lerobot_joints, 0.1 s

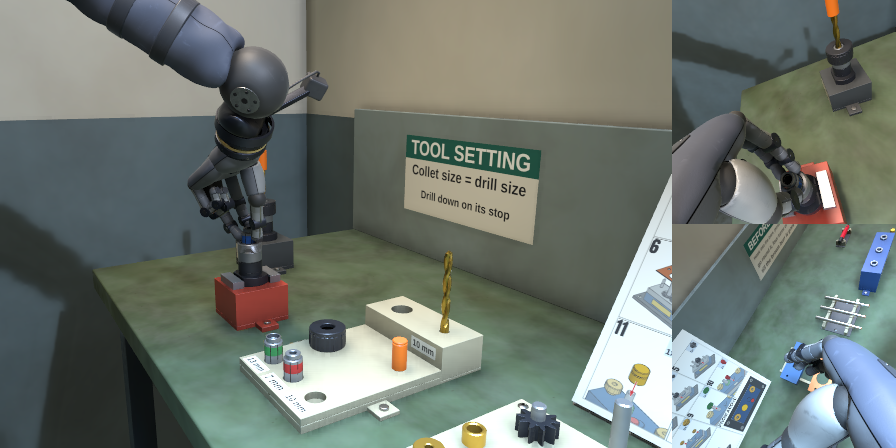R joints 133 58 -99 132 -97 98 -10, 470 -227 1219, 65 38 -66, 18 -92 -35, 96, tips 15 -12 123, 21 106 124, 4 106 125, -13 107 122, -28 104 102. L joints -38 123 12 105 73 -73 145, 486 524 982, 23 3 -97, 18 -98 2, 13, tips 15 -29 124, 24 -56 126, 6 -58 125, -10 -43 56, -22 -42 51. Torso joints 702. Camera 172 -139 1169, 55 80 -24, 82 -57 1
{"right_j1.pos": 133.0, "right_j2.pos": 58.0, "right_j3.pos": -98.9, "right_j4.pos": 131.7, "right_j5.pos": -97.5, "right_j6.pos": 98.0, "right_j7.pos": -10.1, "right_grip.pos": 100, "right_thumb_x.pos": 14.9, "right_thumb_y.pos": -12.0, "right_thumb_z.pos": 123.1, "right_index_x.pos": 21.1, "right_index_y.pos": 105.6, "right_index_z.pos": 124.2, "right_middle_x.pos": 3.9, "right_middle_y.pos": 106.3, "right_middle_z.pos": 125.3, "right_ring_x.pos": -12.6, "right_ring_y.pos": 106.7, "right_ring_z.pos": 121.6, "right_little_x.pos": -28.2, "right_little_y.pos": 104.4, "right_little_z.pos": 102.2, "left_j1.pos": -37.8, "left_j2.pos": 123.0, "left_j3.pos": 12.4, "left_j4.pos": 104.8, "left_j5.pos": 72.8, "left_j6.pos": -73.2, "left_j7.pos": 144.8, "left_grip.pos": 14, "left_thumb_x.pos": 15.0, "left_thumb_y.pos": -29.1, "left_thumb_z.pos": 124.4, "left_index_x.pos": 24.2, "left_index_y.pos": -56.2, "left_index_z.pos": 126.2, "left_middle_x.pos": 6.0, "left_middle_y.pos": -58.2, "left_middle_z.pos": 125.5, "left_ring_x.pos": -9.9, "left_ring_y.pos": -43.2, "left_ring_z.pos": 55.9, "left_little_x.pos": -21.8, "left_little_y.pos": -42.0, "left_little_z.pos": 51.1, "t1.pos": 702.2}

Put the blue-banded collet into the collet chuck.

{"right_j1.pos": 133.1, "right_j2.pos": 58.0, "right_j3.pos": -98.8, "right_j4.pos": 131.8, "right_j5.pos": -97.5, "right_j6.pos": 98.0, "right_j7.pos": -10.1, "right_grip.pos": 100, "right_thumb_x.pos": 14.9, "right_thumb_y.pos": -12.0, "right_thumb_z.pos": 123.1, "right_index_x.pos": 21.1, "right_index_y.pos": 105.6, "right_index_z.pos": 124.3, "right_middle_x.pos": 3.9, "right_middle_y.pos": 106.3, "right_middle_z.pos": 125.3, "right_ring_x.pos": -12.6, "right_ring_y.pos": 106.7, "right_ring_z.pos": 121.6, "right_little_x.pos": -28.2, "right_little_y.pos": 104.3, "right_little_z.pos": 102.2, "left_j1.pos": -36.0, "left_j2.pos": 122.9, "left_j3.pos": 12.3, "left_j4.pos": 105.2, "left_j5.pos": 73.6, "left_j6.pos": -74.3, "left_j7.pos": 143.8, "left_grip.pos": 16, "left_thumb_x.pos": 14.9, "left_thumb_y.pos": -27.6, "left_thumb_z.pos": 124.4, "left_index_x.pos": 24.2, "left_index_y.pos": -58.8, "left_index_z.pos": 126.2, "left_middle_x.pos": 6.0, "left_middle_y.pos": -60.8, "left_middle_z.pos": 125.5, "left_ring_x.pos": -10.1, "left_ring_y.pos": -43.1, "left_ring_z.pos": 55.7, "left_little_x.pos": -21.4, "left_little_y.pos": -42.0, "left_little_z.pos": 51.0, "t1.pos": 702.2}
